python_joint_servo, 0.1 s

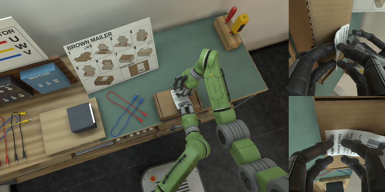R joints -1 14 39 54 145 147 -52, 552 -100 98, -11 37 -92, -99 -5 10, 11, tips 18 -12 145, 18 15 146, -18 15 146, -18 -15 146. L joints -55 -27 43 87 118 72 37, 466 -96 104, 83 -16 -54, 54 1 84, 0, tips 18 7 147, 18 -8 146, -18 -9 147, -18 8 146. Torso joints 775. Base. Camera 259 161 1092, 30 -8 -95, -26 -97 0
right.servo_j([-0.010, 0.246, 0.676, 0.947, 2.523, 2.558, -0.910])
right.gripper.move(0.011)
right.move_thumb(0.018, -0.012, 0.145)
right.move_index(0.018, 0.015, 0.146)
right.move_middle(-0.018, 0.015, 0.146)
right.move_ring(-0.018, -0.015, 0.146)
left.servo_j([-0.960, -0.475, 0.750, 1.511, 2.061, 1.259, 0.646])
left.gripper.move(0.000)
left.move_thumb(0.018, 0.007, 0.147)
left.move_index(0.018, -0.008, 0.146)
left.move_middle(-0.018, -0.009, 0.147)
left.move_ring(-0.018, 0.008, 0.146)
torso.move(0.775)
base.move(0.000, 0.000, 0.000)

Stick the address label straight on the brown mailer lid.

right.servo_j([-0.008, 0.247, 0.668, 0.943, 2.527, 2.553, -0.908])
right.gripper.move(0.017)
right.move_thumb(0.019, -0.018, 0.148)
left.servo_j([-0.963, -0.478, 0.758, 1.515, 2.060, 1.275, 0.635])
left.gripper.move(0.009)
left.move_thumb(0.018, 0.013, 0.147)
left.move_index(0.018, -0.014, 0.146)
left.move_middle(-0.018, -0.014, 0.147)
left.move_ring(-0.018, 0.014, 0.146)
